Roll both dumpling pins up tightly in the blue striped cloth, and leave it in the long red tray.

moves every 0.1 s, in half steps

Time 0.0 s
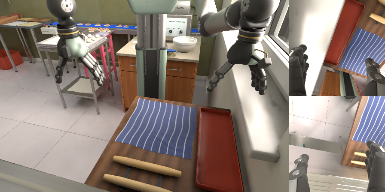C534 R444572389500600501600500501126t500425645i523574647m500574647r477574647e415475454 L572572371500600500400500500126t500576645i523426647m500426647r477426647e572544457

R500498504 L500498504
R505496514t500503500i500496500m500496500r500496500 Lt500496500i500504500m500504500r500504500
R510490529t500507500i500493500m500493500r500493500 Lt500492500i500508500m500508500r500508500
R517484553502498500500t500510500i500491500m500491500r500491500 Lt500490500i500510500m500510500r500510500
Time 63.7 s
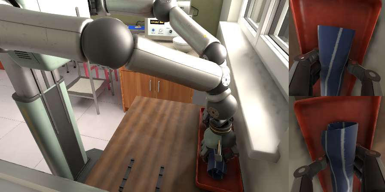C534 R562631349516599502405515529022t500480643i523520645m500519645r477521646e482526338 L576631390513599489595485473021t500521643i523480646m500483645r477479646e520526448

Rt500506499m500496500r500494500 Lt500493498m500504499r500506499
R496496500i500497500m500496500 Li500503500r500506499
Rt500506498i500497500m500496499r500495499 Lm500503500
Rt500506499i500497500m500496500r500495499 Lt500495499i500502500r500505499
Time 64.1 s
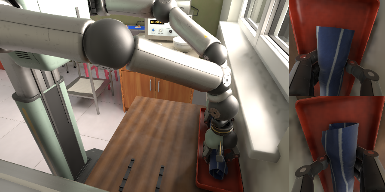C534 R563631349517599502405515528015t500483643i523517645m500516645r477518646e482526339 L576631390513599489595484473013t500518642i523483645m500486645r477483645e520526448

L498498502t500495499m500502500
Rt500503500m500499500 Lt500497500i500502500r500504500
R494496500t500501500r500498500 Lt500499500i500501500r500502500
Rt500499501i500500501m500500501 Lt500501501i500500501m500500501r500501501
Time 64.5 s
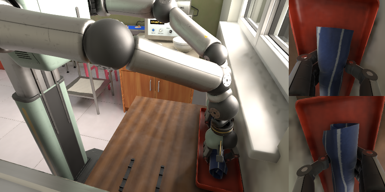C534 R563631349517599502405515528011t500485643i523515645m500513645r477516646e482526338 L576631390513599489595484473010t500516643i523485645m500488645r477486645e520526448

Ri500501501m500501501 Lt500502501
Rt500499501 Lt500502501m500499501
Rr500499500
Rt500499500 Lt500501501
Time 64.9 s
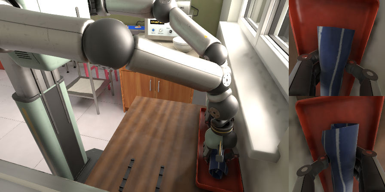C534 R563631349517599502405515529013t500483644i523516646m500514646r477516646e482526338 L576631390513599489595484473012t500518644i523484646m500487646r477486646e520526448

hold
Rr500499500 Li500499500
hold
Rt500499500 Lt500501500r500500501
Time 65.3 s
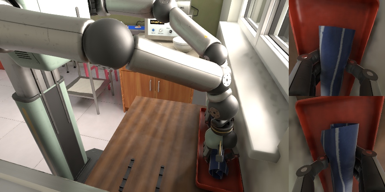C534 R562631349517599502405515529014t500482644i523516646m500514646r477516646e482526338 L576631390513599489595484473014t500519645i523484646m500487646r477486646e520526448

Rt500494501i500506501m500507501r500505501 Lt500506501i500494501m500493502r500494501
Rt500484501i500516501m500518501r500516501 Lt500515501i500484501m500481502r500483501
Rt500479500i500522500m500522500r500522500 Lt500521500i500478500m500478500r500479499
Rt500482500i500518500m500519500r500520499 Li500481500m500480499r500479499
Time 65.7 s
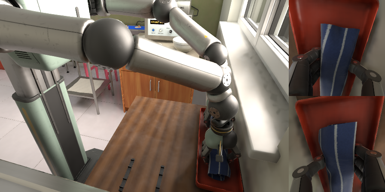C534 R562631349517599502405515529041t500470645i523529647m500529647r477529648e482526338 L576631390513599489595484473040t500530646i523472647m500472648r477472648e520526448

Rr500512499 Li500484499r500487499
Li500488499r500493499
Rr500501500 Li500490500m500497500
Lr500499500
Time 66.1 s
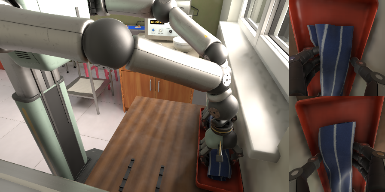C534 R562631349517599502405515529062t500460645i523539647m500539647r477541647e482526338 L576630390513599489595484473062t500541645i523459646m500461647r477459646e520526447

L496498502t500501500r500501500
R496492502 L496496502
R494480502 L492484502i500497501
R492466502 L488468505
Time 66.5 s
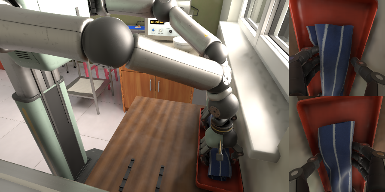C534 R562629349517599502405515529063t500459645i523539647m500540647r477541647e482524337 L576629390513599490595484473063t500541645i523455646m500460647r477459646e520524448

R482454505 L481452509i500503500
R472446504 L471446514i500505500e508454530
R448448505500500502500e479460453 L451448525500500502500i500505500
R424454507500500504500 L434452536502500504500e507456556
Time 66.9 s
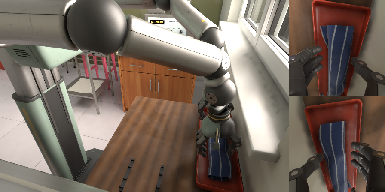C534 R556618350516599502405515529063t500459645i523539647m500540647r477540647e478515329 L569618393513599489595484473064t500541645i523458647m500460647r477460646e523515458

R412458507500500504500 L422456543502500506500
R412454505502500504500 L420454543
R408462506502500506500 L421462545502500504500
R416464507 L426462541502502506500
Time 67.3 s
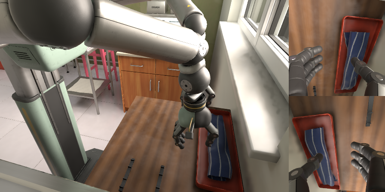C534 R537609351514599502405513529063t500459645i523539647m500540647r477540647e469506314 L552609403511599491595487473064t500541645i523459647m500460647r477460646e523506473

R436472506500500504500 L442470532
R456480503 L461480520
R478490501 L481490511
hold
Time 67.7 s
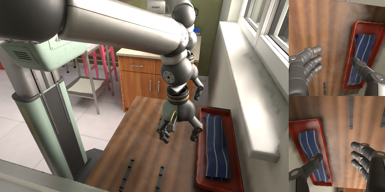C534 R527605352513599502405511529063t500459645i523539647m500540647r477540647e464503308 L543605408509599491595489472064t500541645i523459647m500460647r477460646e523503480

hold
hold
hold
hold
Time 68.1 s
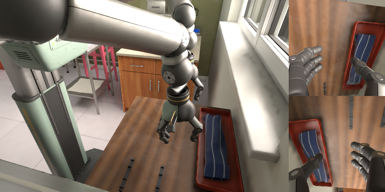C534 R527605352512599502405511529063t500459645i523539647m500540647r477540647e464503308 L543605408509599491595489472064t500541645i523459647m500460647r477460646e523503480

hold
hold
hold
hold
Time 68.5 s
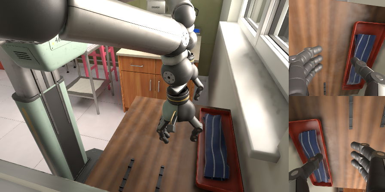C534 R527605352512599502405511529063t500459645i523539647m500540647r477540647e464503308 L543605407509599491595489472064t500541645i523459647m500460647r477460646e523503480

hold
hold
hold
hold
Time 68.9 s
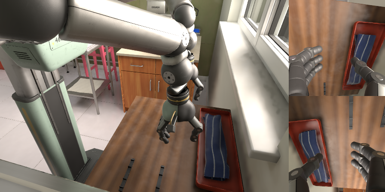C534 R527605352512599502405511529063t500459645i523539647m500540647r477540647e464503308 L543605407509599491595489472064t500541645i523459647m500460647r477460646e523503480

done
